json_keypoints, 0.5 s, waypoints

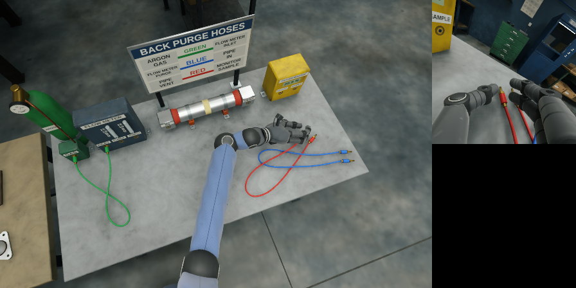R 578 -954 46, -13 -93 -34, -90 -3 43, 20, tips 0 -22 176, 15 20 178, -15 21 178. Base. Camera 326 -429 992, 35 -17 -92, -45 -89 -1
{"arm": {"points": [592.9, -841.8, 86.0, 595.7, -953.2, 37.2, 559.8, -954.5, 54.3], "thumb": [0.0, -21.7, 176.4], "index": [15.2, 20.5, 178.1], "middle": [-15.2, 20.6, 178.1]}, "base": [0.0, 0.0, 0.000]}

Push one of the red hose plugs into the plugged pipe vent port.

{"arm": {"points": [584.4, -845.9, 80.6, 587.3, -957.3, 31.7, 551.4, -958.6, 48.8], "thumb": [0.0, -21.8, 176.4], "index": [15.2, 20.1, 178.1], "middle": [-15.2, 20.2, 178.2]}, "base": [0.0, 0.8, 0.000]}
